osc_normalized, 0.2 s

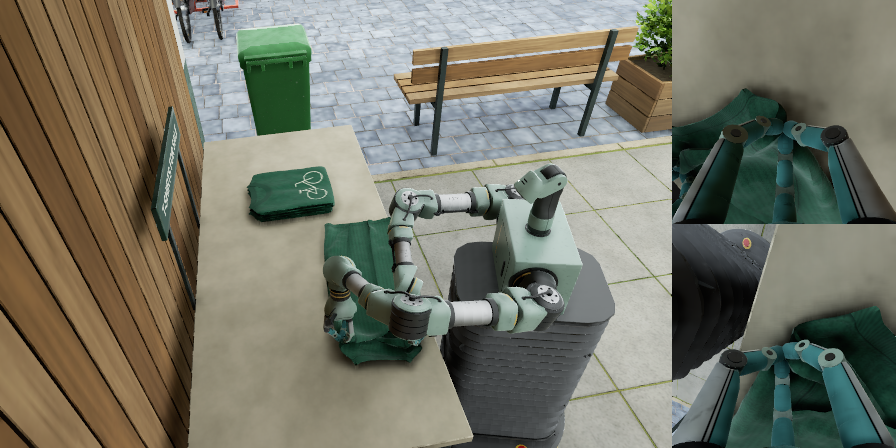R 338 145 814, -19 -3 -98, 97 16 -19, 0, tips 0 -6 143, 8 1 143, -8 2 143. L 570 207 871, -2 25 -97, 96 27 5, 0, tips 0 7 144, 9 -4 144, -7 -2 143. Base. Camera 432 1116 2117, 11 -75 -65, -99 -12 -4

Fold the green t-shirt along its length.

[0.007, -0.006, 0.000, 0.000, 0.000, 0.000, 0.70, 0.000, 0.007, -0.005, -0.010, -0.005, -0.011, 0.009, -0.006, -0.010, 0.000, 0.000, 0.000, 0.000, 0.000, 0.000, 0.71, 0.000, 0.000, 0.000, 0.000, 0.000, 0.000, 0.000, 0.000, 0.000, 0.000, 0.000, 0.000]
